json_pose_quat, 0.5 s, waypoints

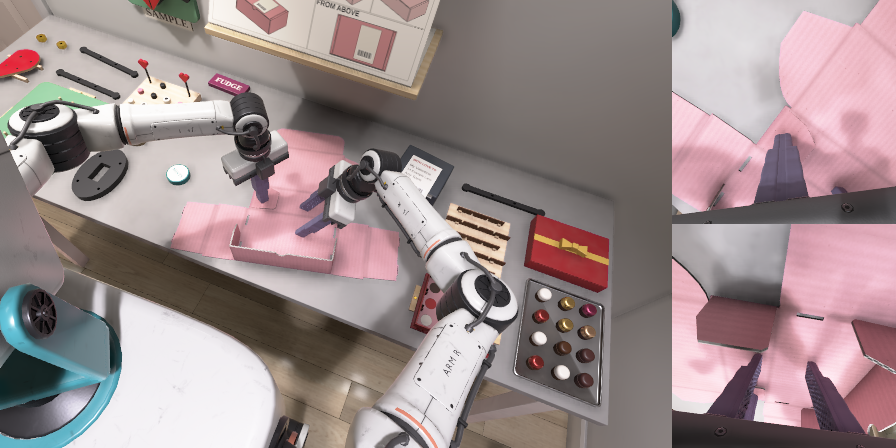R 511 -19 820, -13 52 -84, -97 -24 0, 58. L 532 96 820, 0 0 -100, 84 -54 0, 0. Base. Camera 90 -192 1601, 48 11 -87, 34 -94 7
{"right": {"position": [0.511, -0.019, 0.820], "rotation": [0.171, -0.756, 0.592, 0.220], "gripper": 0.058}, "left": {"position": [0.532, 0.096, 0.820], "rotation": [0.002, -0.876, -0.482, -0.001], "gripper": 0.000}, "base": [0.000, 0.000, 0.000]}

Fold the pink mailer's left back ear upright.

{"right": {"position": [0.515, -0.028, 0.858], "rotation": [0.156, -0.837, 0.500, 0.157], "gripper": 0.044}, "left": {"position": [0.530, 0.096, 0.871], "rotation": [0.001, -0.910, -0.415, -0.002]}, "base": [0.000, 0.000, -0.001]}
